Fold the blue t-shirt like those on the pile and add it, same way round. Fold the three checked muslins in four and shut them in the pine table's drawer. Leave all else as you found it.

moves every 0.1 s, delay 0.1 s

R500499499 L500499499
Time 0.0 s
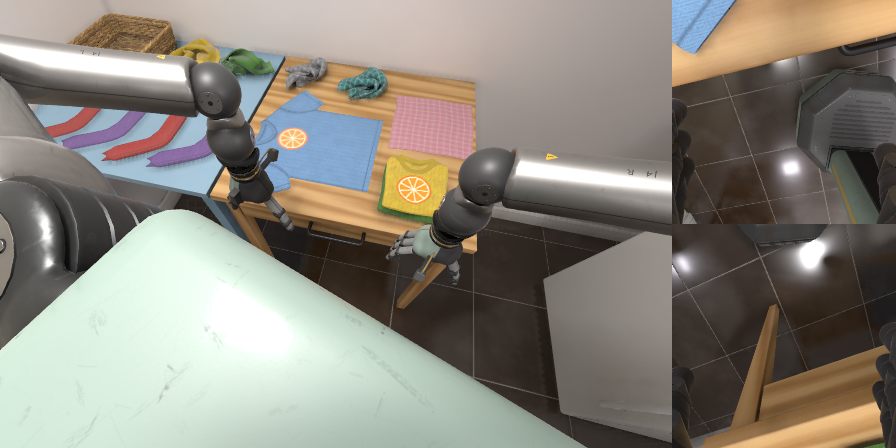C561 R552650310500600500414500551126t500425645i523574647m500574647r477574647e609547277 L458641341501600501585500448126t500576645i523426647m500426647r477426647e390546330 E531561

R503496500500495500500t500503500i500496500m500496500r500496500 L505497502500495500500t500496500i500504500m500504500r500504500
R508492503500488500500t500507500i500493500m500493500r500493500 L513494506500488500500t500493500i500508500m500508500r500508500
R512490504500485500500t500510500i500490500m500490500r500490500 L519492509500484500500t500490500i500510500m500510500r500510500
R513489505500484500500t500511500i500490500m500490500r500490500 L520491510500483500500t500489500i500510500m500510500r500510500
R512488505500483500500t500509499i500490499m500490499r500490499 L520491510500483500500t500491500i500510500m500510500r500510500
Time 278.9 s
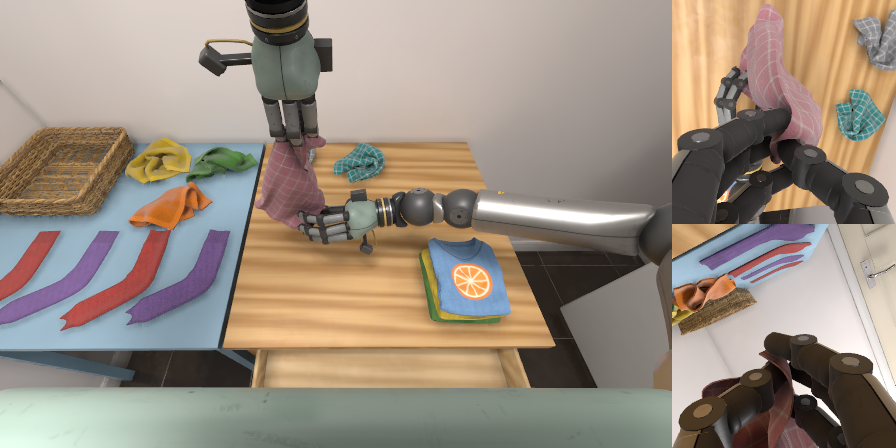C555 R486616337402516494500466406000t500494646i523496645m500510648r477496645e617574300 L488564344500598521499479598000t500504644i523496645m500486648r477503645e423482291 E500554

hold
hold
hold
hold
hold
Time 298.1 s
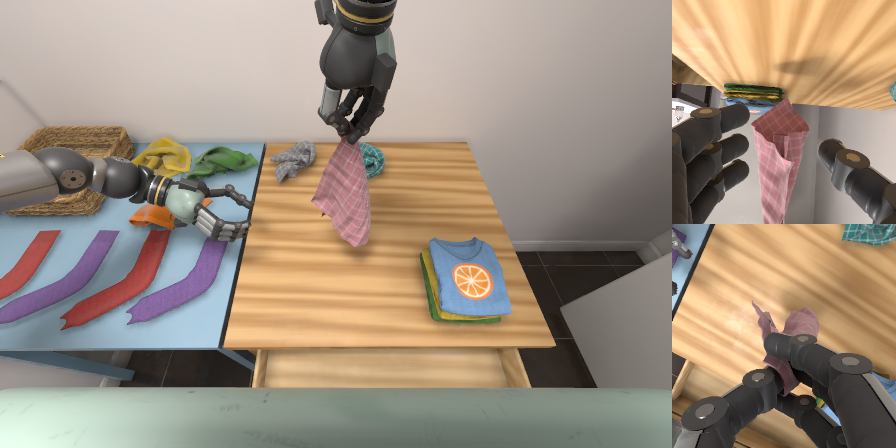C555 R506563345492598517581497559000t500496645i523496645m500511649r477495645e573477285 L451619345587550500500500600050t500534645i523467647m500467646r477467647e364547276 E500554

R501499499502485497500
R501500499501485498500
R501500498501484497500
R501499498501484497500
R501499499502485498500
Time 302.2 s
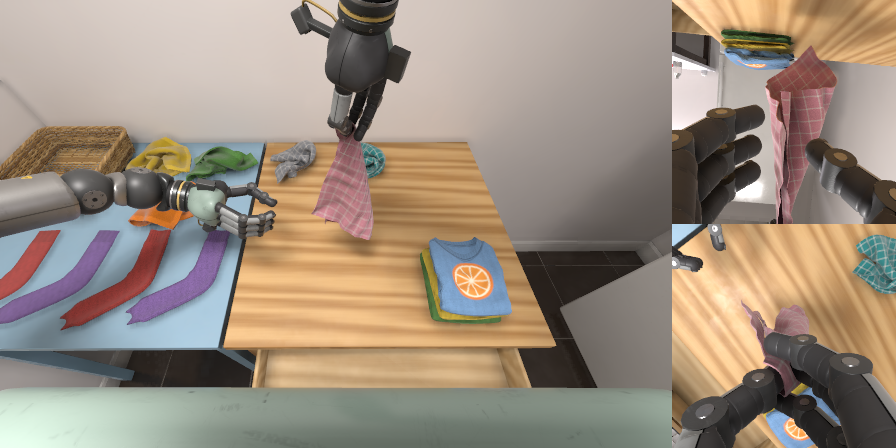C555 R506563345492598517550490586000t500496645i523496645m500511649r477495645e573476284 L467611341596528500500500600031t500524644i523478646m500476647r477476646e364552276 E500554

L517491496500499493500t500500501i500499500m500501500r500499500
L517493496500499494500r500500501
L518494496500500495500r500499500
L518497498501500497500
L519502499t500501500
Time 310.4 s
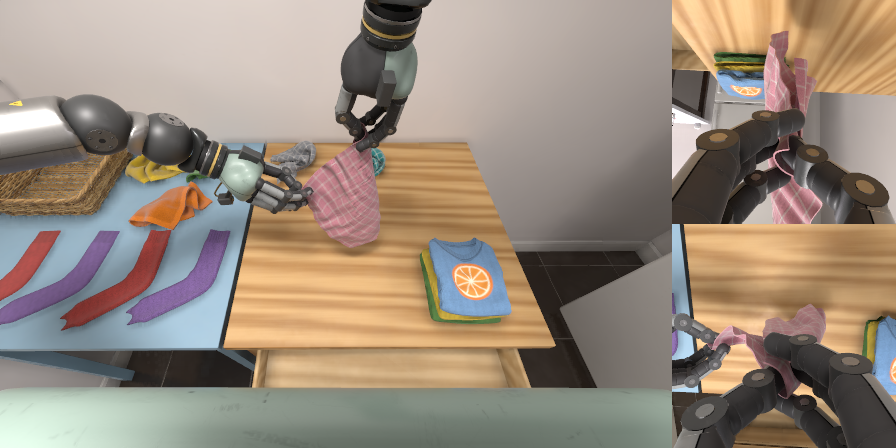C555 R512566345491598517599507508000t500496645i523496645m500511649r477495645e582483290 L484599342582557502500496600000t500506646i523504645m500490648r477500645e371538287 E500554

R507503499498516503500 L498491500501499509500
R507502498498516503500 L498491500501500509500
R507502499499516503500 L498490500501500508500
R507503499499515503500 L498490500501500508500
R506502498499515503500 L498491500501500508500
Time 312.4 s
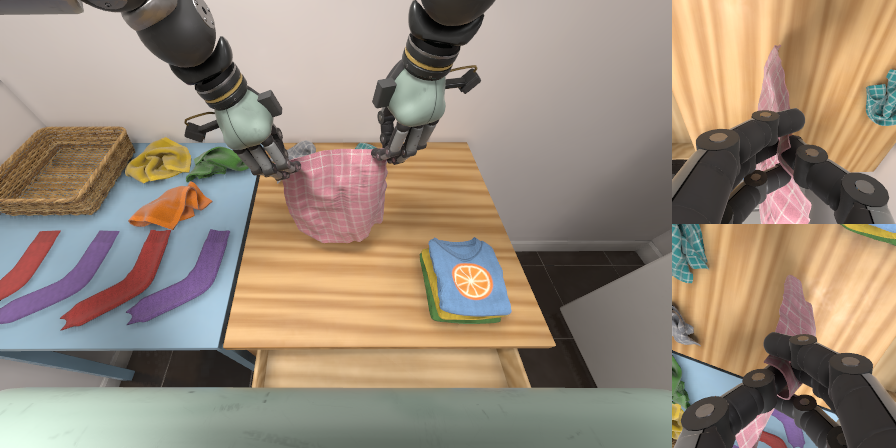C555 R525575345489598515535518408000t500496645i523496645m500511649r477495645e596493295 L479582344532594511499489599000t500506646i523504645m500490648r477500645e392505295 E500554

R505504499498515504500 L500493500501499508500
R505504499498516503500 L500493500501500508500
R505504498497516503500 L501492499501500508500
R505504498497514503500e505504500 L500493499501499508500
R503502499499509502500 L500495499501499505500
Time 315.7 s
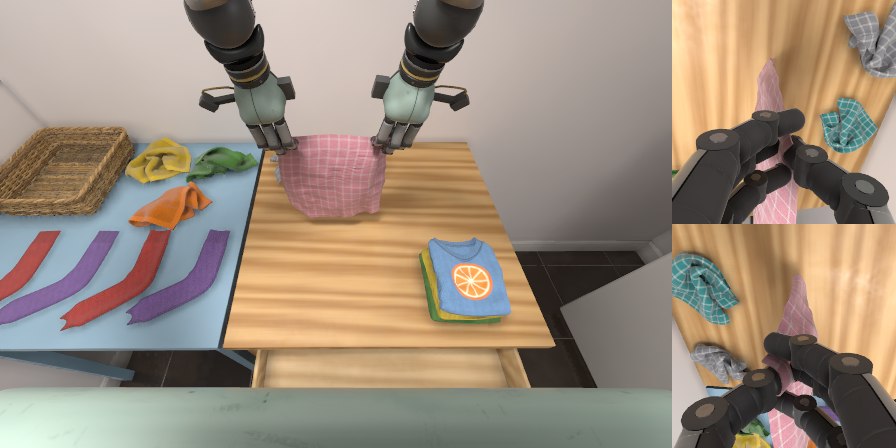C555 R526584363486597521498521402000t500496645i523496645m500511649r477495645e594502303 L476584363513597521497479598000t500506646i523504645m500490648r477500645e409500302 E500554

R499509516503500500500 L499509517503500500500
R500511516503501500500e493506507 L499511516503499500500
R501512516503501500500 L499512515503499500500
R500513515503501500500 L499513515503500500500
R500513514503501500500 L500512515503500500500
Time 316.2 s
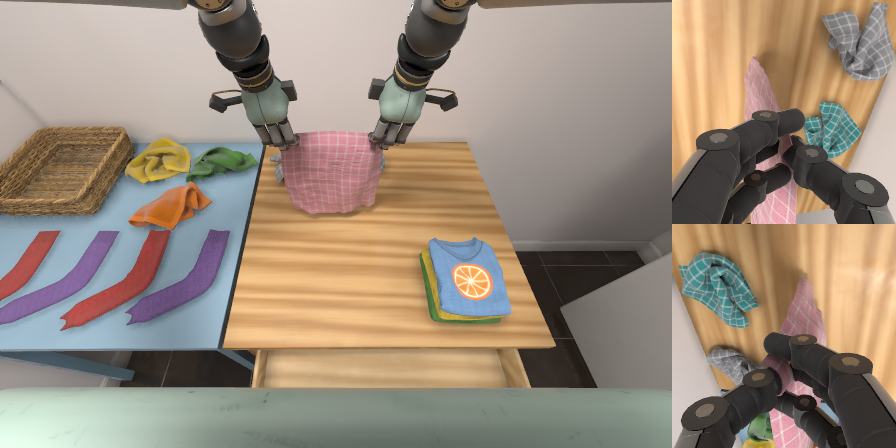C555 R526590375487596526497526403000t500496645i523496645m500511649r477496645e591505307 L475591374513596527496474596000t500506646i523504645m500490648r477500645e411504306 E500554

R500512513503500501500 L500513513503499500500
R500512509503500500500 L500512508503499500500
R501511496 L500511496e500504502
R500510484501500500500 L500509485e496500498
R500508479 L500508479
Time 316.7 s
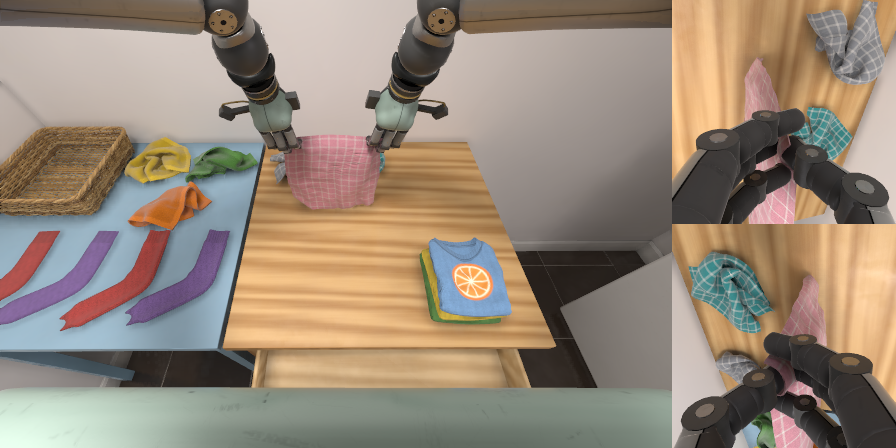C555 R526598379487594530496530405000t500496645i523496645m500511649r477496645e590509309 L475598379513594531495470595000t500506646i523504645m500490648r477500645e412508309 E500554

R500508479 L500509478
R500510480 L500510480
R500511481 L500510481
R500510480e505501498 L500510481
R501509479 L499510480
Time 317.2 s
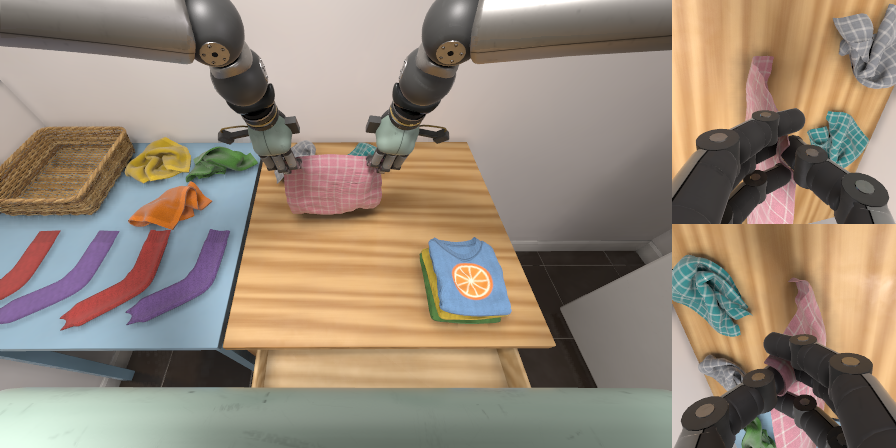C555 R526604370487594531496531405000t500496645i523496645m500511649r477496645e595511309 L475603369513594531495469595000t500506646i523504645m500490648r477500645e408509308 E500554

R501509480 L500510479
R500510480 L500510479
R500510480499500500500 L500510480
R500510481 L500510481499501500500
R500510481499500500500 L500510481
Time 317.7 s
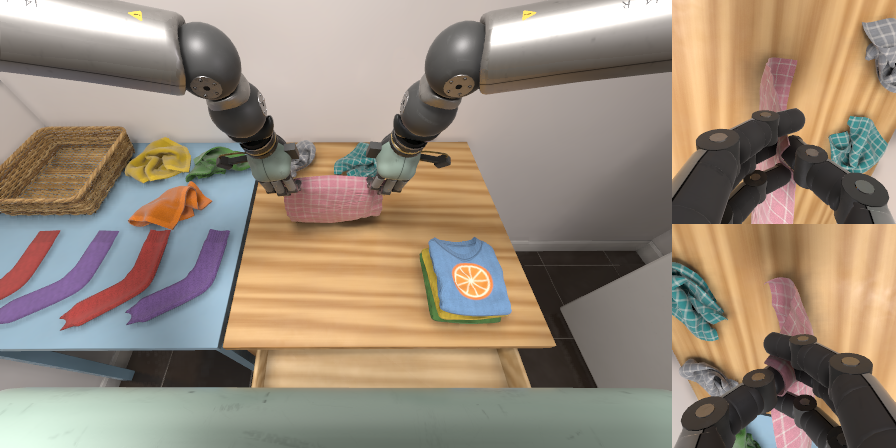C555 R526609359487594530496530405000t500496645i523496645m500511649r477496645e598512308 L475609359513594531495469595000t500506646i523504645m500490648r477500645e405511307 E500554

R500511480 L500510480499500500500e500502501
R500510480499500500500 L500510480e500501501
R501510480 L500510480499500500500
R501510480499500500500 L500511481498500500500
R500511480e500504502 L499511481
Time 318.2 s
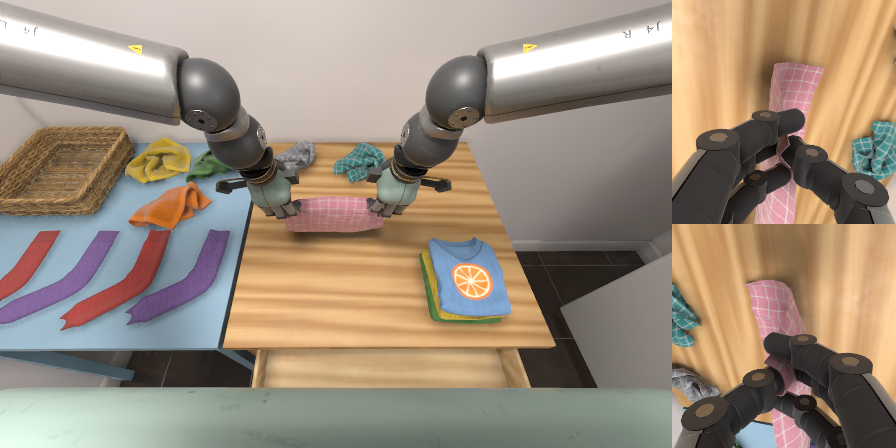C555 R526616349487595529496529404000t500496645i523496645m500511649r477496645e599515308 L475616348513595529496471596000t500506646i523504645m500490648r477500645e403512307 E500554

R500510481498499500500e499504502 L499510481499500500500
R500510480497499500500e500504502 L500510480498500500500
R500510480497500500500e500504502 L500509480497501500500
R500509480497500500500 L500509480497501500500
R500509480 L500509480497500500500
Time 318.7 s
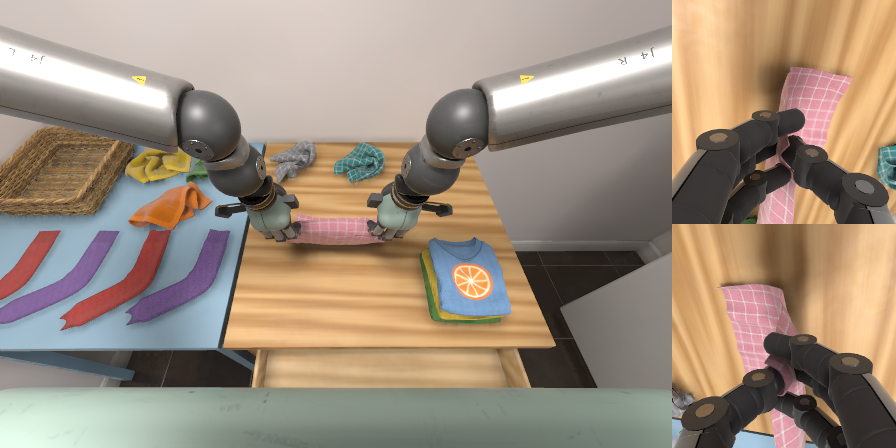C555 R526622338487596525497525403000t500496645i523496645m500511649r477496645e600516309 L475622338513596526496475597000t500506646i523504645m500490648r477500645e403515308 E500554

R500509480497499500500 L500509480497500500500
R501509480497499500500 L500510480497501500500
R501509481497500500500 L500510480497501500500
R500510480497500500500 L500509480497500500500e503502503
R500509482497500500500 L500508482497500500500e504501503
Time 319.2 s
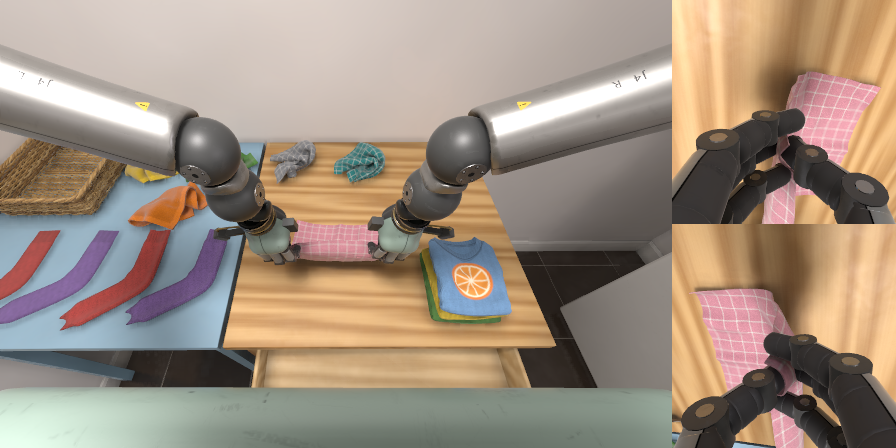C555 R527627328486597520498520402000t500496645i523496645m500511649r477496645e600519310 L475627327514597520497480598000t500506646i523504645m500490648r477500645e403518310 E500554

R500505488 L500505489e502502502
Le500502501
hold
L500499499
hold
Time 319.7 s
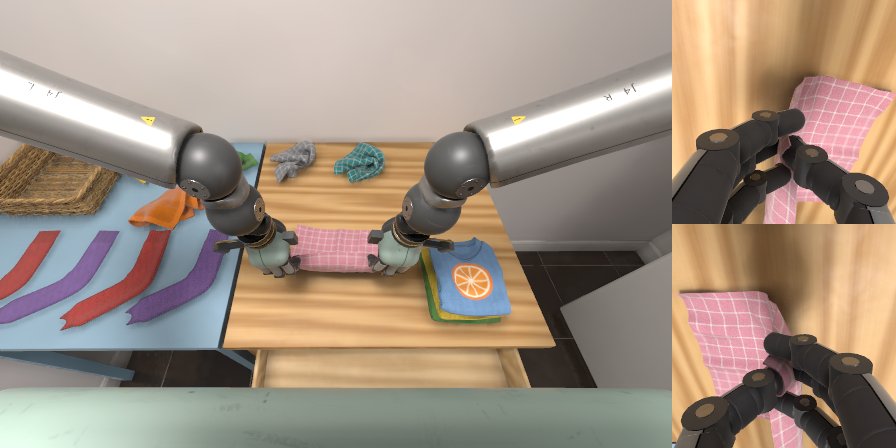C555 R526630323486598517498517401000t500496645i523496645m500511649r477496645e599521311 L475630323514598517497483598000t500506646i523504645m500490648r477500645e404519311 E500554

hold
hold
R501500500
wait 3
R500499504498500500500 L500499505498501501500
R500499510495500499500 L501499512495502501500
R501499512494500499500 L502499515494502501500
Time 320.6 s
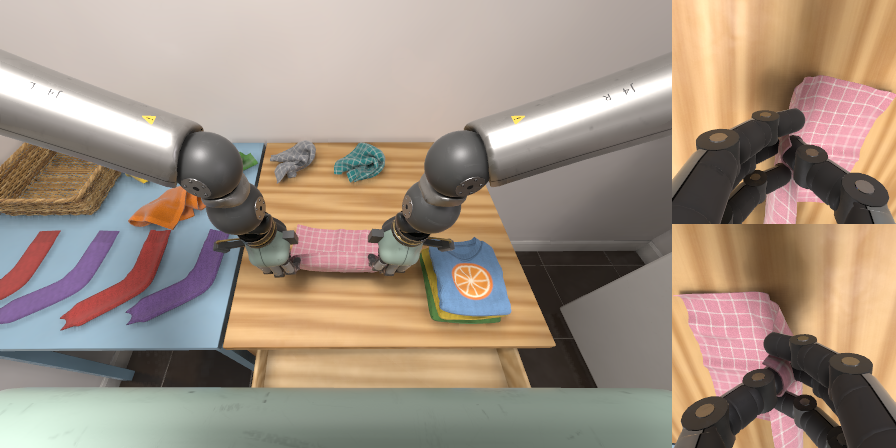C555 R527630323486598517498517401000t500496645i523496645m500511649r477496645e600521311 L475630323514598517498483599000t500506646i523504645m500490648r477500645e404519311 E500554

R501499512494501500500 L502498515494502501500
R501498512494501500500 L502498515494502501500
R500498511495500499500e494498503 L501499514495502501500
R500501510495501499500e492499504 L501501513495502501500
R500503511495501499500 L501503513495502501500
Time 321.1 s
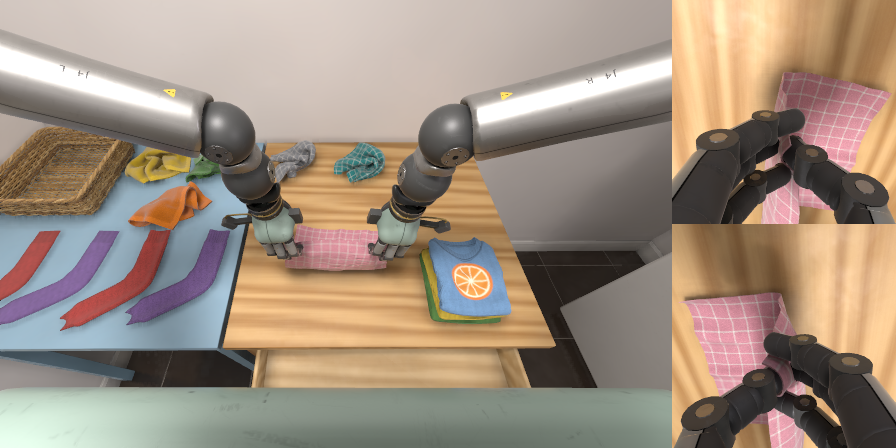C555 R527630331488599505497505400000t500496645i523496645m500511649r477495645e598522312 L476630332512599504502495600000t500506646i523504645m500490648r477500645e406519312 E500554

R501505511495501500500 L502505513496502500500
R501505511496501500500 L502505514496501500500
R501505511496500499500 L502504513496501501500
R501504511496500499500 L501504513496502501500
R501504511496501500500 L501505513495502501500
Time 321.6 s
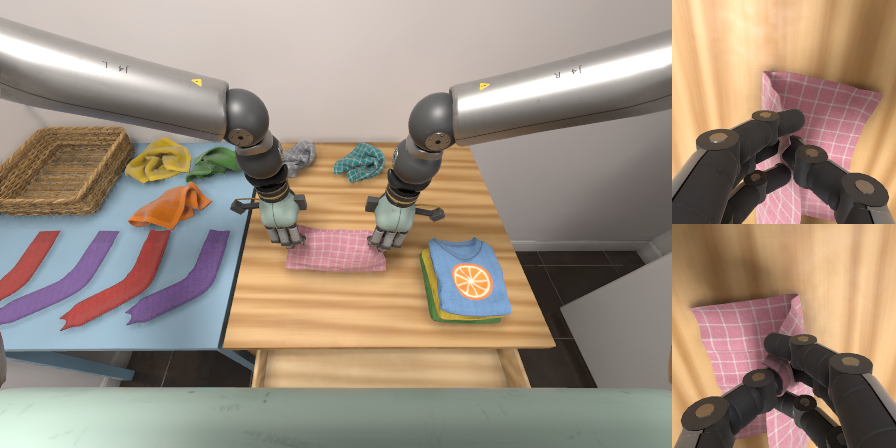C555 R527633337489599496496495400000t500496645i523496645m500511649r477495645e595524314 L477632340510599495505504600000t500506646i523504645m500490648r477500645e411522315 E500554

R500505510496501500500 L502505513495502501500
R500507510496501499500 L502506512496502501500
R501508509496501499500 L501508511497501501500
R501508509496501500500 L501509510497501501500
R501508509497501500500 L501508511497501501500
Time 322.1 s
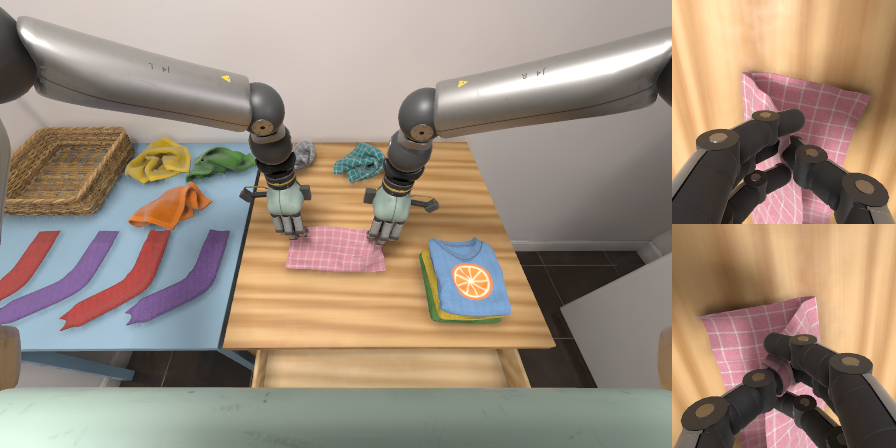C555 R528636343490599488494487401000t500496645i523496645m500511649r477495645e590527317 L478636347508599486509513599000t500506646i523504645m500490648r477500645e419525319 E500554

R501509509497500500500 L501508511497501501500e513515507
R500509509496500500500 L501509510497502501500e514516507
R500508509496501500500 L501509511496502501500e518514507
R500509509497501499500 L502508511496501501500
R501510508497501499500 L502509510497501501500
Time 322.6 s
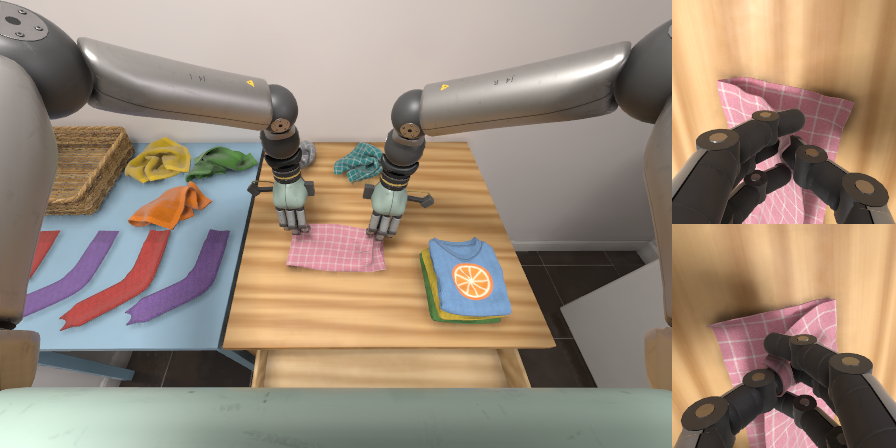C555 R528641349489597480493480402000t500496645i523496645m500511649r477495645e585532320 L478641353506598479511520597000t500506646i523504645m500489648r477500645e427532322 E500554

R501510507497501500500 L501510508498501501500
R501511507497500500500 L501511508497501501500e517518505
R500511506497500500500e489518505 L501511508497501500500e517522505
R500512506497501500500e489519505 L501511508497501500500e518521504
R500511507498501500500e487515504 L501511508498501501500e521520503
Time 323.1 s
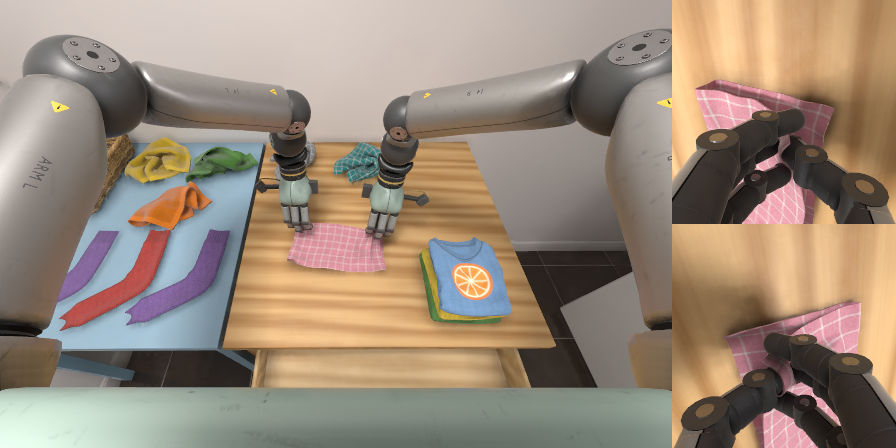C555 R528647353490596474492474404000t500496645i523496645m500511649r477495645e579538323 L479647359504596473513526596000t500506646i523504645m500489648r477500645e436540325 E500554

R501511506498500499500 L501512507498501501500e524520501
R501510505497501500500 L501510506497501501500e527518502
R500506503 L500506503
R500502500500500500500
hold
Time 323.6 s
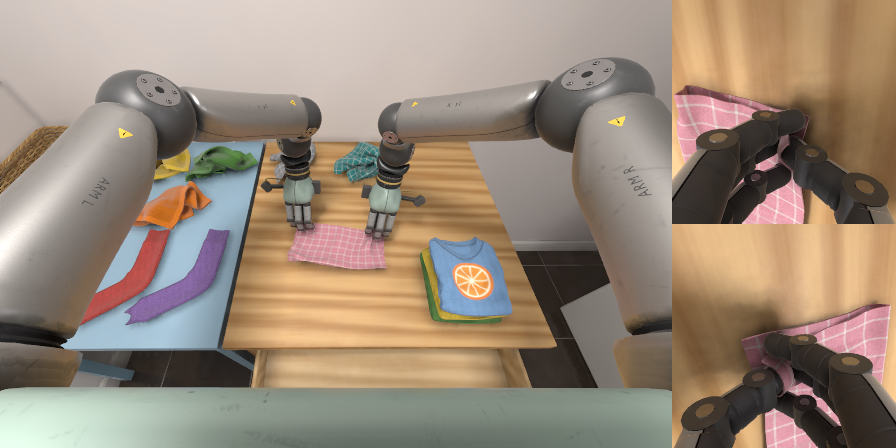C555 R529653356489595470490469406000t500496645i523496645m500511649r477495645e574544324 L480653363502595468514532594000t500506646i523504645m500489648r477500645e446548325 E500554

hold
hold
hold
R501500499 L500500499
R502500498 L499501498
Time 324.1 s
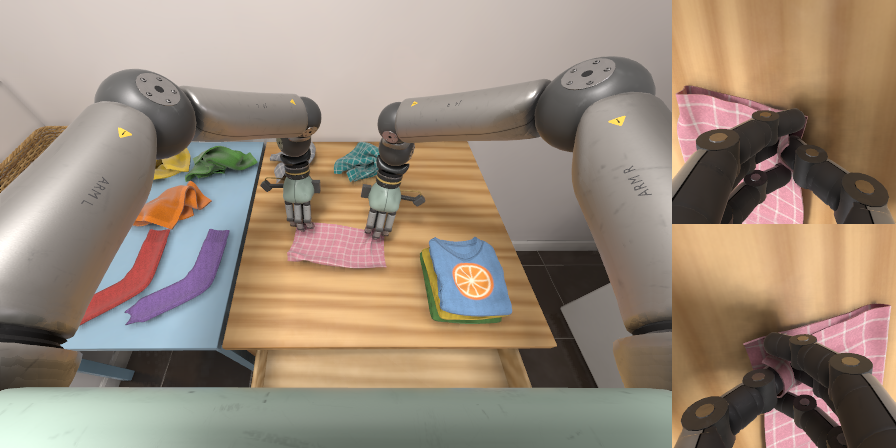C555 R528652357489595470491469405000t500496645i523496645m500511649r477495645e574544324 L480652363502595468514531594000t500506646i523504645m500489648r477500645e446547326 E500554

R503501498
R503501498 L499501497
R503501499 L499501497
R503500499
L498500498
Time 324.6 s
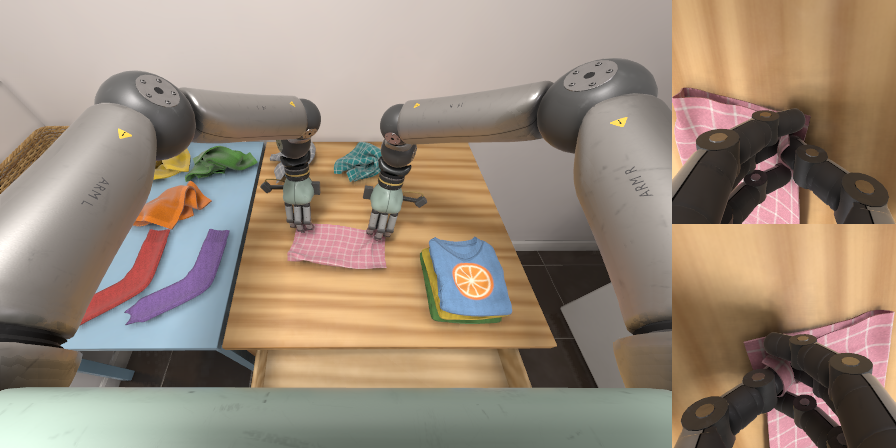C555 R530653357489595470491469405000t500496645i523496645m500511649r477495645e575544324 L479653363502595468514531594000t500506646i523504645m500489648r477500645e445548326 E500554

hold
L499499498
hold
Rt500508496r500501500
Rt500502498i500506501m500494497r500506501 Lt500497497i500494501m500506497r500495501
Rt500490500i500517502m500503498r500516502 Lt500508499i500484502m500496498r500486502
Rt500482500i500521501m500509497r500518501 Lt500516499i500482501m500490498r500483501
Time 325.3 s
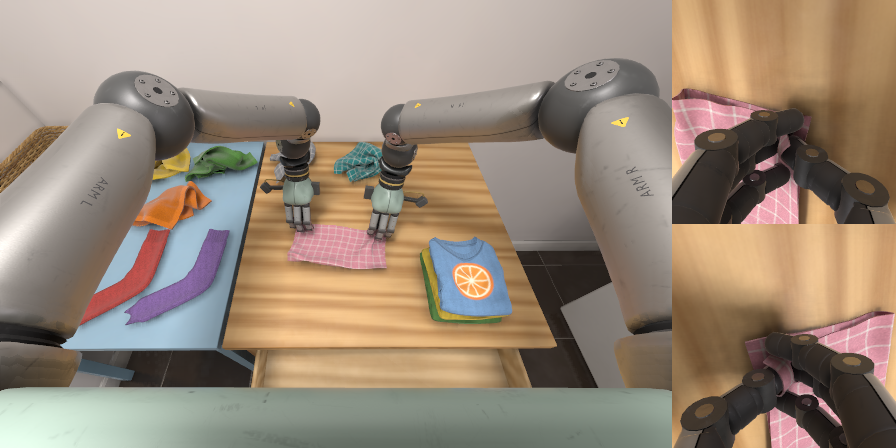C555 R530653356489595470491469405000t500495645i523499645m500511649r477498645e575544324 L479654362502595468514531594000t500506645i523502645m500489648r477497645e445548326 E500554

Rt500481500m500510498r500521501 Lt500517500i500479501m500489499r500484501
Rt500487500i500512500 Lt500512500m500492500
Rt500494500m500504500 Lt500506500
Rt500496500r500503500 Li500497500
hold
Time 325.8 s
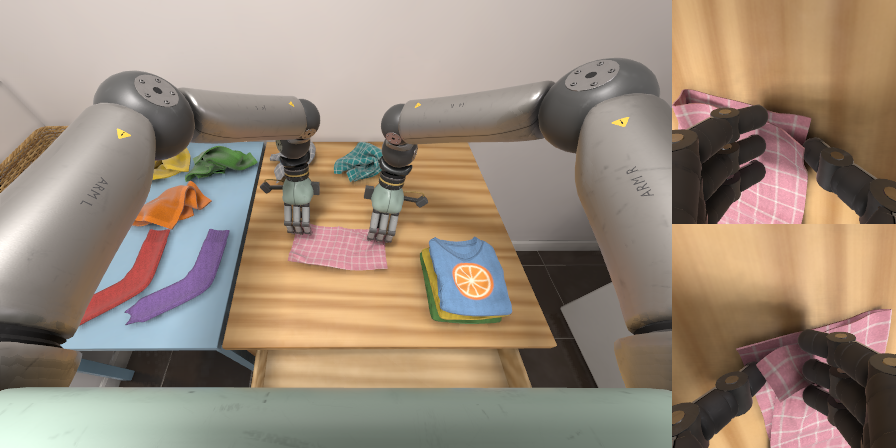C555 R530653357489595470491469405025t500479644i523520646m500521646r477521646e575544324 L479654362502595468514531594026t500522645i523479647m500479647r477480647e445548326 E500554

Rt500497501
Rt500497501
hold
hold
Rt500497501
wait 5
Rt500497502
Rt500496502
hold
hold
R502493503 L498491503
R503485507 L496483507501500500500
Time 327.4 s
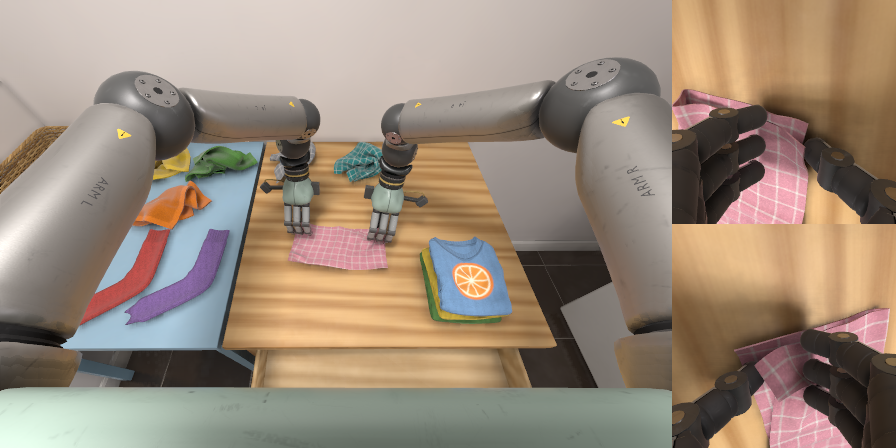C555 R530653357489595470491469405026t500478645i523520646m500521646r477521646e575544324 L479654363502595468514531594026t500523645i523479646m500479647r477479647e445548326 E500554

R503479505504500499500t500499500 L495479505504500500500
R503477501508500498500t500502499 L495478500508499499500
R503476499510501499500 L496476498510499498500
R502476498510501499500t500502499 L496477498510499498500
R506478497508501499500 L494480499508500499500
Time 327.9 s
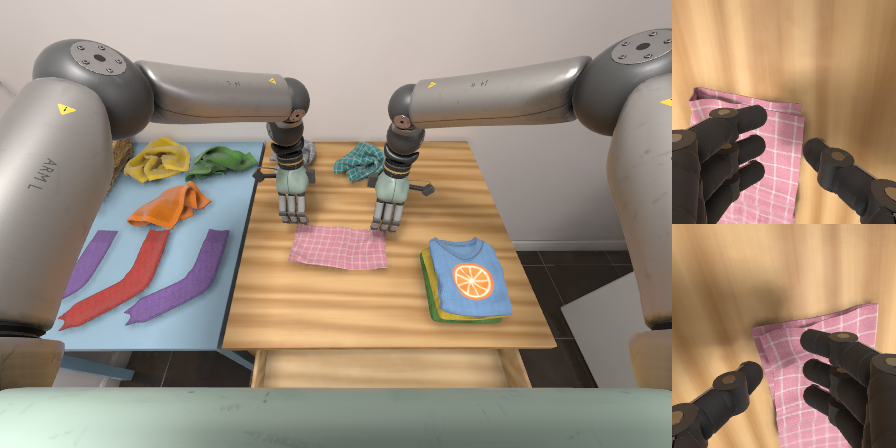C555 R532643359491598480490479403028t500476646i523520646m500521646r477521646e581536322 L477643365504598478513521597026t500523645i523479646m500479647r477479647e435539325 E500554

R509480496506501499500 L492481500506500499500
R511482496504501499500 L491483501505501499500
R512482495504502499500 L490484500504501499500
R512481494504502499500 L490484500504501500500
R512481494503502500500 L489483500504501500500
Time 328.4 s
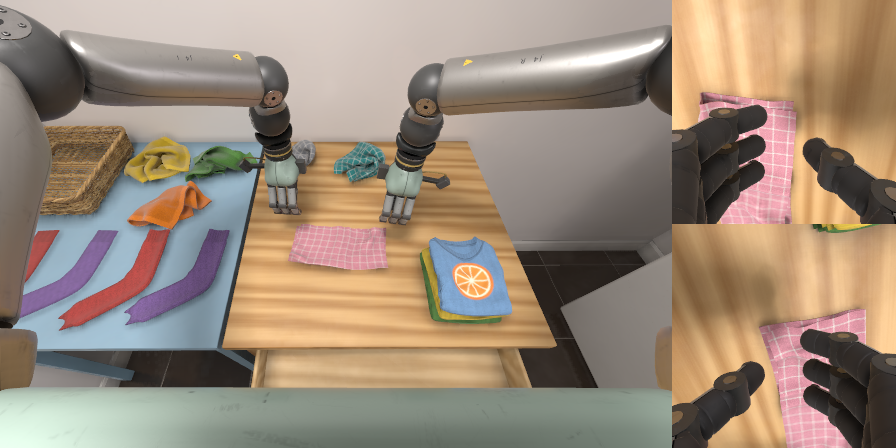C555 R537632358492599492487491401027t500477645i523520646m500521646r477521646e591528316 L473633366506599490514509599026t500523645i523479646m500479647r477479647e422531321 E500554

R512481495503501500500 L489483500503501499500
R512482494504501499500 L490484500503501499500
R512482494504502499500 L490484500504502500500
R511483495503502499500 L490484500504501500500
R507489496502501500500 L493490500
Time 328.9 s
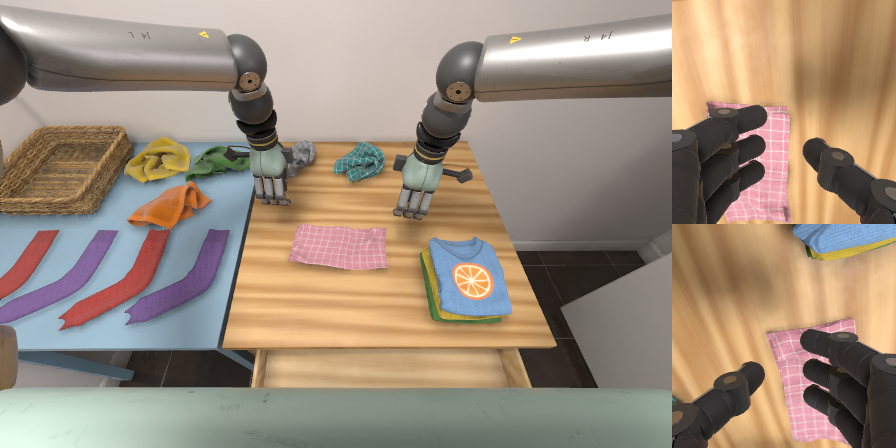C555 R544622355493600499484498401027t500477645i523520646m500521646r477521646e601522310 L467624367507600497517502599026t500523645i523479646m500479647r477479647e415525317 E500554

hold
hold
hold
hold
Le499508503
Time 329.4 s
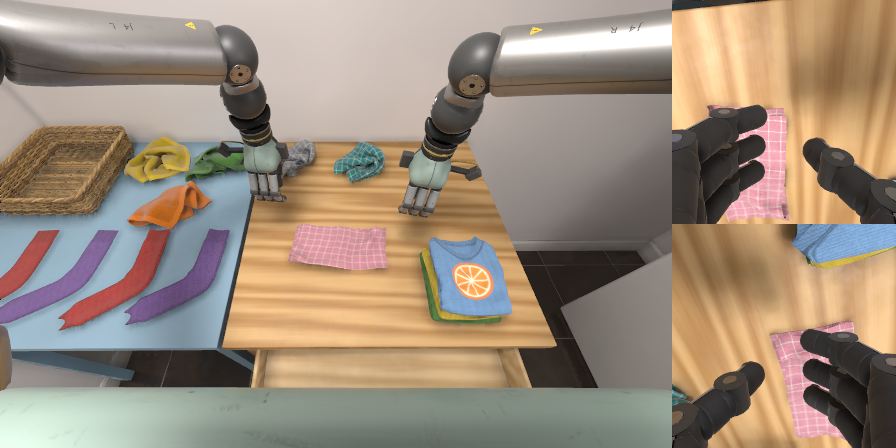C555 R546620355493600501483500401027t500477645i523520646m500521646r477521646e603520308 L466622367507600499517500599026t500523645i523479646m500479647r477479647e413524316 E500554

Le495518504
Le495524505
L500500499500501500500e496524504
Le498524504
Le499526504
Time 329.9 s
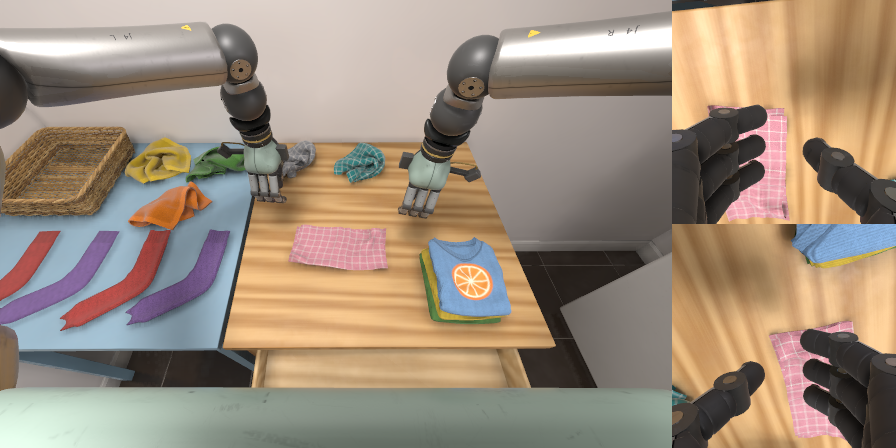C555 R546621355493600501483500401027t500477645i523520646m500521646r477521646e603521309 L466623367507600499517500599026t500523645i523479646m500479647r477479647e410533318 E500554

Le500520503
R497500497500503500500t500497500i500504500m500503500r500504500 L503500498500503500500t500503500i500496500m500497500r500496500
R489503492500510500500t500494500i500508500m500507500r500507500 L510502498500510500500t500507500i500493500m500493500r500493500
R483505489500515500500t500490500i500510500m500510500r500510500 L516503498500515499500t500510500i500490500m500490500r500490500
R482506488501516501500i500509500r500508500 L518504498500516499500t500509500i500492500r500492500
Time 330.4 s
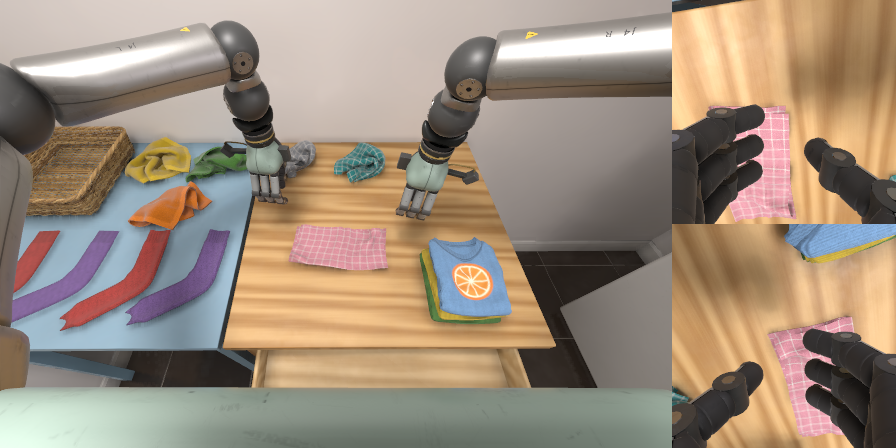C555 R543621354493600502476500403031t500475645i523524646m500524646r477524646e603522309 L468623367507600498524500597031t500525645i523476646m500477647r477476647e410541319 E500554

R482505488501516501500i500505500m500505500 L517504498500516500500m500495500
R482505487500516501500 L518504498500517500500
R482505487500516501500 L517503498500516499500
R482506488501517500500 L517503498500516499500m500499500
R481505488501517500500 L517504498500516500500
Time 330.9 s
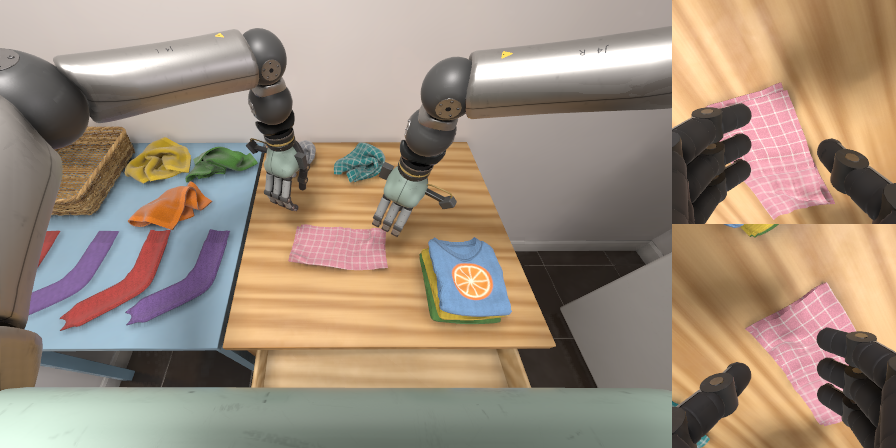C555 R534624348493600504450500413047t500467645i523532646m500532647r477531646e599525312 L476625366507600496551500586047t500533645i523469647m500469647r477469647e418541322 E500554

R481505488500516501500 L517504498500516500500
R482505488500516501500 L517503498500516499500
R482505488501516501500 L517503498500517499500
R482506489501516501500e484503507 L516504497500517500500
R484507491500516500500e483505508 L515505496500516500500
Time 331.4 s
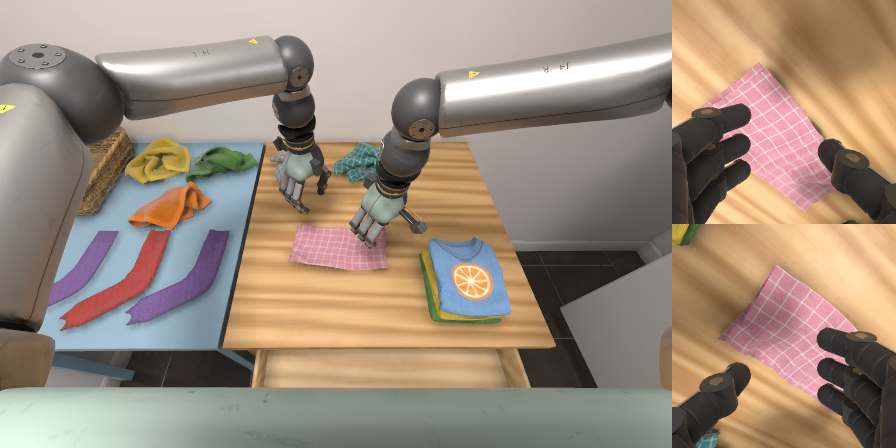C555 R524628341494600508424500436047t500467645i523532646m500532646r477532646e593529316 L487628366506600494577500564048t500534645i523468647m500468647r477468647e428541324 E500554

R485507493500517500500e484508508 L513507495500516500500
R485507495500517500500 L512508494500516500500
R486508495500516500500 L513508493500516499500
R487508495501516500500 L513507493501516499500
R487508496501516500500 L512507493501516500500
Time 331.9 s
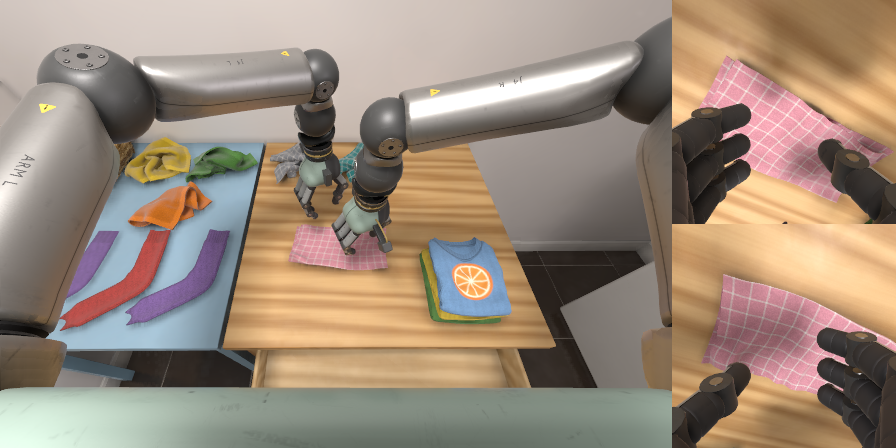C555 R515633338497600509407500463047t500467645i523532646m500532646r477532646e584532320 L495632364503600492593500537048t500534645i523468647m500468647r477468647e437541325 E500554

R486507495500516500500 L512507493500517500500
R486508495500516500500 L513508493500517500500
R486508496501517500500 L512508493500516500500
R486508495501517500500 L513508493500516500500
R486507495500516500500e481506503 L512507493501516500500
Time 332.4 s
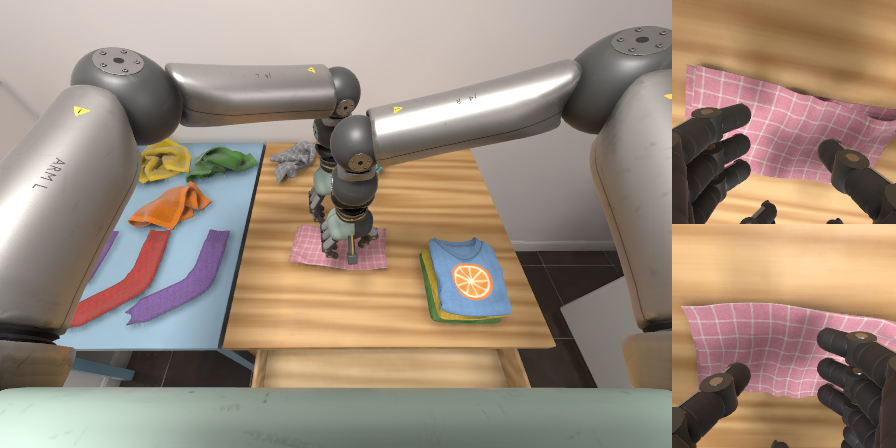C555 R508637336500599511400501494047t500467645i523532646m500532646r477532646e574537323 L502637360501600492600500506048t500534645i523468647m500468647r477468647e444542325 E500554

R488511496500513500500 L510511494501514500500e515501499
R493519497500508500500 L506518496500508500500
R498526498500504500500 L503525498500503500500
R500529499 L501530498e504531501
R500523499 L500524499e501530499
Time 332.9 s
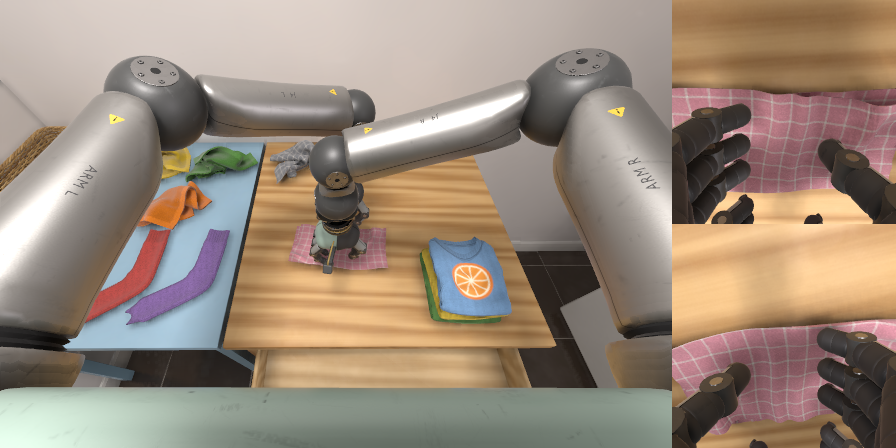C555 R503646335502599510401501514047t500467645i523532646m500532646r477532646e567543325 L506646358499600492599500486048t500534645i523468647m500468647r477468647e451545326 E500554

R500512499
L499501499
hold
hold
R500500499
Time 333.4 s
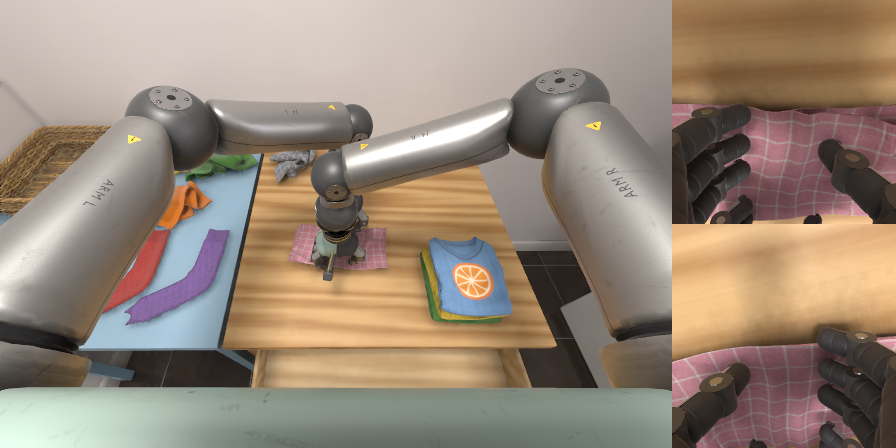C555 R503652335502599511401501514047t500467645i523532646m500532646r477532646e566547325 L506652358499600492599500486048t500534645i523468647m500468647r477468647e451552325 E500554

R500501499 L499501499
R500502499 L500503498
R500502499 L500503498
R500502499 L500502498
R500502500 L499502499
